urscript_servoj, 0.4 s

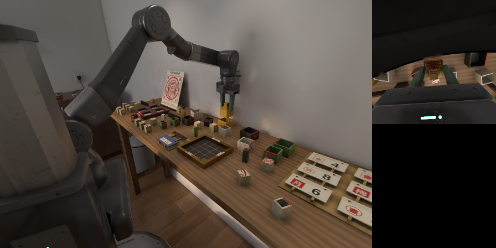R joints 70 56 48 0 76 8, 220 -650 109, -1 0 -100, -98 -21 0, 48. Torso joints 404. Base. Camera -484 -179 396, 86 -31 -41, -36 -93 -6
servoj([1.2296, 0.9713, 0.8400, -0.0052, 1.3311, 0.1346])
rq_move(144)
set_torso([0.404])
set_base([0.000, 0.000, 0.0000])

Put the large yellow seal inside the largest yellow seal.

servoj([1.2275, 0.9941, 0.8660, -0.0052, 1.2822, 0.1368])
rq_move(168)
